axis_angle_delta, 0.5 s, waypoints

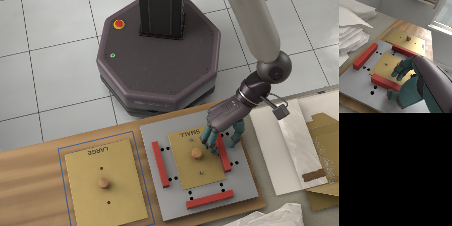R 613 255 66, 37 9 -93, 40 -91 8, 30, tips 16 27 124, 22 72 125, 5 71 124, -10 40 66, -22 39 60. Camera 977 164 1094, -39 -5 -92, -13 99 0

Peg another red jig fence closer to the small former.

position: 3.2 -7.9 3.7; rotation: 0.83 0.45 -0.34 2.8; gripper: 3.2; thumb: 0.0 -0.4 0.0; index: 0.2 -0.1 0.0; middle: 0.1 0.0 0.1; ring: 0.0 0.0 0.0; little: 0.1 0.0 -0.1
